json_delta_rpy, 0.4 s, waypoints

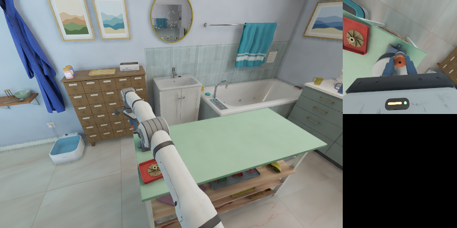R 782 209 1012, -1 0 -100, 81 59 -1, 29. Camera 11 131 1598, 81 -18 -55, -21 -98 0

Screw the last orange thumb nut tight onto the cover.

{"arm": {"position": {"x": 0.0, "y": -0.5, "z": -1.4}, "rotation": {"roll": 0.1, "pitch": 0.1, "yaw": 37.5}, "grip": 0.00}}
